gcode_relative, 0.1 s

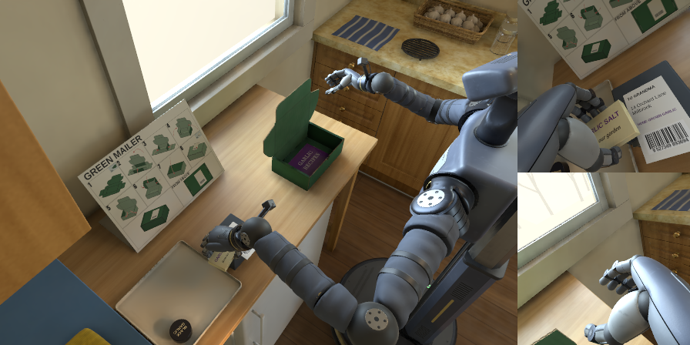R 600 -249 1067, 72 39 -58, 48 -88 0, 60, tips 15 9 125, 21 84 126, 4 84 126, -13 85 122, -27 87 109. L 498 504 1006, 0 0 -100, -99 -12 0, 51, tips 16 -16 125, 21 -81 126, 4 -81 125, -13 -81 122, -27 -78 109. Base. Camera 114 882 1957, 38 -53 -76, -81 -58 0

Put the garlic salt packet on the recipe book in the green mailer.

T1 G91 G1 X0.0 Y0.0 Z0.0 A0.0 B0.0 C0.0 S60.1
T2 G91 G1 X1.9 Y-26.6 Z0.1 A0.1 B0.0 C-0.8 S35.7
